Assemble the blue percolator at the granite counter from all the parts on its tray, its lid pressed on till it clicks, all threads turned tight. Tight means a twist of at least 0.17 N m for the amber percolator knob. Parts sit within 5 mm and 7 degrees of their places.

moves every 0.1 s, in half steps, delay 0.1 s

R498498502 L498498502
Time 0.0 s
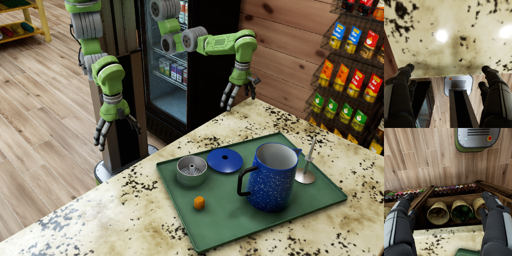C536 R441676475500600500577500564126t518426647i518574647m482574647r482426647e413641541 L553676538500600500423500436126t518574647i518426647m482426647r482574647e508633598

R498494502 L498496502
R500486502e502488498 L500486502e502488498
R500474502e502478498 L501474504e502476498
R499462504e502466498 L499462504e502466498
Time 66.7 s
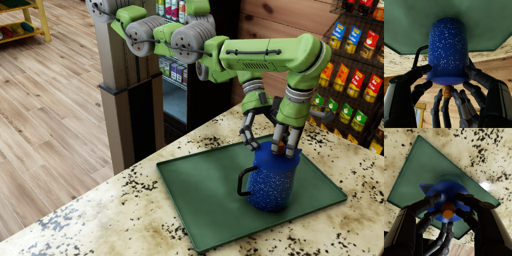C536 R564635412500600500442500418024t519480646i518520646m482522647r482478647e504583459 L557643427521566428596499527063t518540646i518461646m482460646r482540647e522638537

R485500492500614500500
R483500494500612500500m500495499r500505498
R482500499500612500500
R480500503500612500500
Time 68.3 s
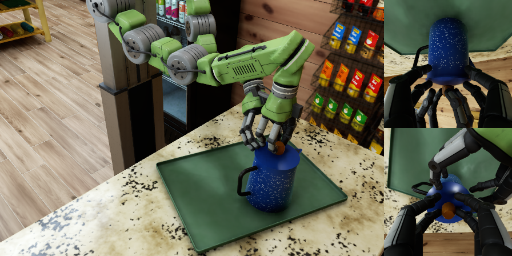C536 R558635418500600500578500562024t519480646i518520646m482523647r482480647e500600461 L557643427521566428596499527063t518540646i518461646m482460646r482540646e522638537

R514500510500612500500 Le500490502
R515500504500612500500m500491497
R516500502502612500500m500490497
R516498498502612500500
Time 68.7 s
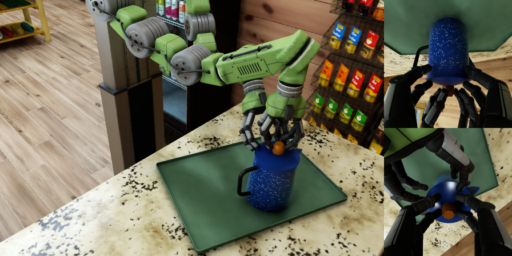C536 R561635419500600500598500482024t519480646i518520646m482523647r482480647e503600462 L557643427521566428596499527063t518540646i518461646m482460646r482540646e522637537

R513498494500614500500m500490497 Lm500500501r500501501
R511500490498614500500m500489497
R508500489500610498500t500496500i500503500m500492497r500505497
R505498489500590498500t500491500i500509500m500498498r500498498
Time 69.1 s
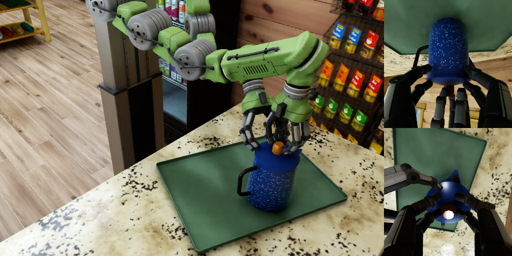C536 R565635417499600500551501414024t519480646i518520646m482522647r482479647e505596460 L557643427521566428596499527063t518540646i518461646m482460647r482540647e522637537

R501498492500564498500i500508500m500500498r500497498
R500498498498534500500m500501498r500496498
R498498500498512500500m500502499r500496499
Rm500502500r500495501
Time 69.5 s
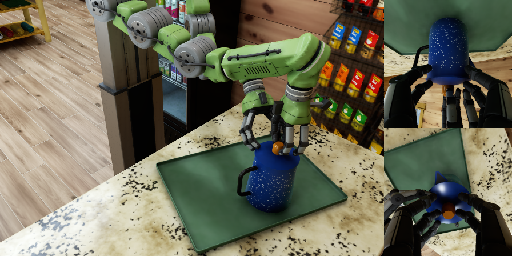C536 R565635415499600500513500401041t519471646i518528646m482524645r482476645e506593459 L557643427521566428596499527063t518540646i518461646m482460647r482540647e522637537

Rm500503501r500496502
R498498502500496500500m500504501 Lm500500499r500501500
R497496507500476500500m500503501
R495494509500452500500m500502501
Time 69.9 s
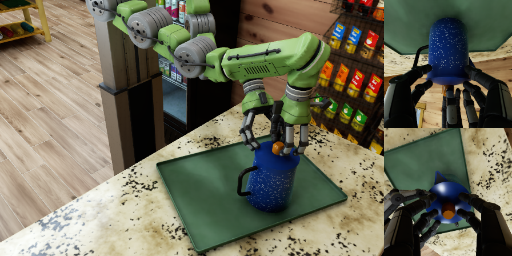C536 R565635415500600500516500401041t519471646i518528646m482527646r482471646e506594459 L557643427521566428596499527063t518540646i518461646m482460647r482540647e522637537

R494496513500422500500
R490500518500400500500
R486500516500390502500
R484500512500388502500 Lm500500501
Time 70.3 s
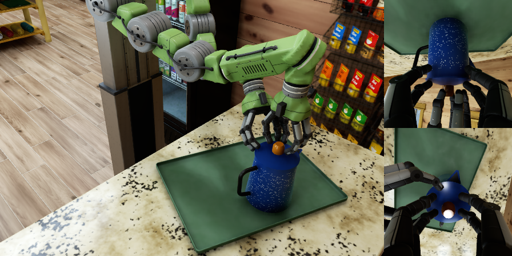C536 R564635418500600500571499430041t519471646i518528646m482528647r482471646e505597461 L557643427521566428596499527063t518540646i518461646m482460646r482540646e522637537

R483498508500388502500 Lr500501501
R483498506500388502500
R480498503502388502500
R480500499502388502500
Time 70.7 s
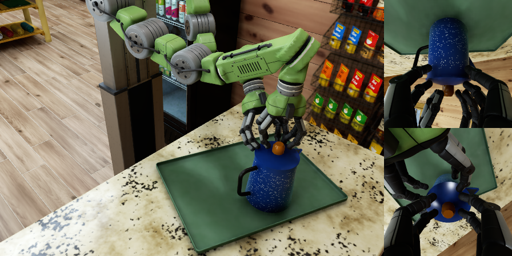C536 R561635419500600499600500507041t519471646i518528646m482528647r482471646e503600462 L557643427521566428596499527063t518540646i518461646m482460647r482540647e522637537

R483500494500390500500
R485500492500390500500
R486498490500388500500
R490498487500388500500
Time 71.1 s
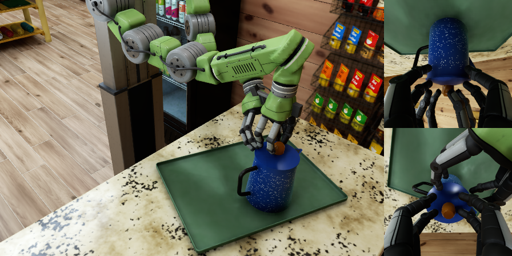C536 R557635417500600500561500579041t519471646i518528646m482528647r482471646e500599462 L557643427521566428596499527063t518540646i518461646m482460647r482540647e522637537

R494500485500388500500
R498502484498388500500t500502500i500498500m500497500r500502500e488426502 Le502502498
R502502486498390500500t500508500i500495500m500495500r500505500
R504502487500390500500t500506500m500495500e501462494
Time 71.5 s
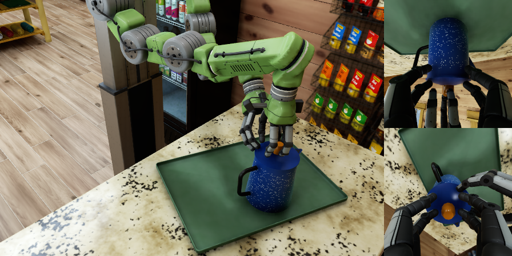C536 R556635414500600500483500599040t519472646i518528646m482527647r482472646e498591461 L557643427521566428596499527063t518540646i518461646m482460647r482540647e522637537

R505502489500410500500t500504500i500495500m500495500r500505500
R505500493500438500500t500504500i500495500m500495500r500505500
R504500497500466500500i500495500m500496500r500499500e501498496
R502498502t500507498i500489497m500489497r500511497
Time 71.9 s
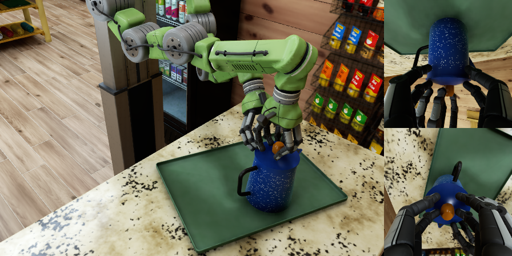C536 R557635411500600500430500572027t519479646i518522646m482522647r482476647e498584460 L557643427521566428596499527063t518540646i518461646m482460647r482540647e522638537

Rt500516493i500476490m500475489r500527489
Rt500522489i500469483m500466482r500536482
R501498504500504498500t500512494i500483491m500473487r500528487
R499498506500522498500t500489505i500516507m500500501r500503501
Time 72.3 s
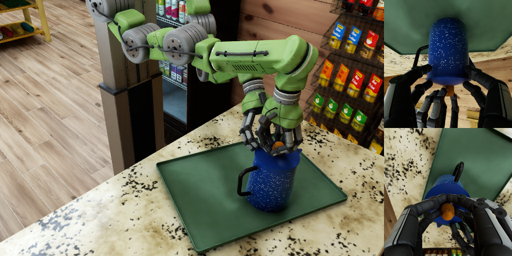C536 R557635411500600500429500571000t519492641i518503639m482519646r482478646e499585460 L557643427521566428596499527063t518540646i518461646m482460647r482540647e522639536

R495498509500544500500t500488506r500503501
R494498513500572500500t500489505r500504501
R494500517500594500500t500496502r500506500
R496500517500602500500 Lm500500499r500500501
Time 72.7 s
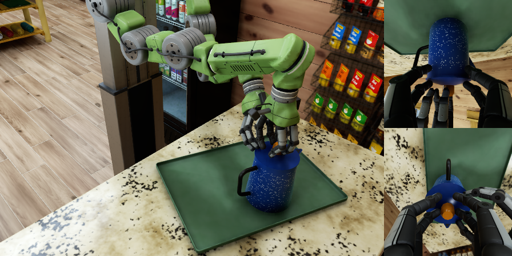C536 R556635413500600500464500593021t519481647i518518646m482521647r482477648e498588461 L557643427521566428596499527063t518540646i518461646m482460647r482540647e522638536

R498502516500604502500m500497499r500507498
R503502518500604502500m500496499r500507498
R506502517500604500500r500507498
R508502515500602500500m500495499r500507498e508510503 Lm500500501
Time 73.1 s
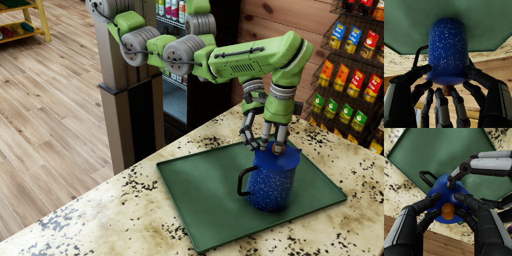C536 R557635416500600499541501591022t519481647i518519646m482522647r482479648e498594462 L557643427521566428596499527063t518540646i518461646m482460646r482540647e522638536

R510500513502602500500m500494498e510502501 Le503490504
R512500510502604500500r500507498e510502501
R513502508500604500500m500493498r500508497e510498501 Lr500499500
R515500504500604500500m500492498 Lr500500499
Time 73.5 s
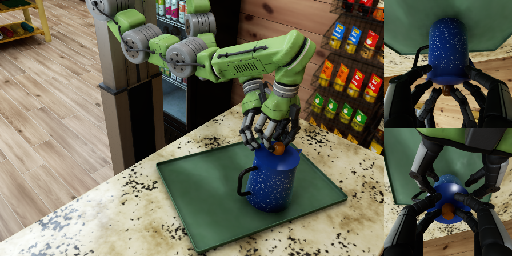C536 R559635419500600500593500537022t519481647i518519646m482522647r482479647e500596463 L557643427521566428596499527063t518540646i518461646m482460647r482540647e522637537

R516500498500606500500r500508497 Lr500500499
R515500494500606500500m500491498
R511498492498602498500
R510498497500584498500m500490497r500509497 Lr500500501
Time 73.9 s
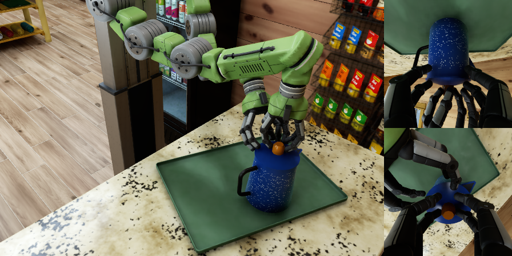C536 R563636418499600500592501460022t519481647i518519646m482522647r482479647e503596462 L557643427520566427596500527063t518540646i518461646m482460646r482540646e522638537

R506498501500560498500
R505498503500532500500m500489497 Lm500499500
hold
hold
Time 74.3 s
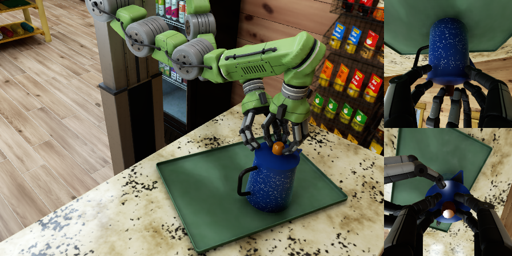C536 R563636417499600500571500430022t519481647i518519646m482522647r482480646e504596461 L557643427521566428596499527063t518540646i518461646m482461646r482541646e522638537

R505498503500522498500m500488496r500509498 Lr500498501
R506498501500542498500 Lm500498501
R506498501500548500500m500488496
R506500501500546500500m500488496 Lr500497501
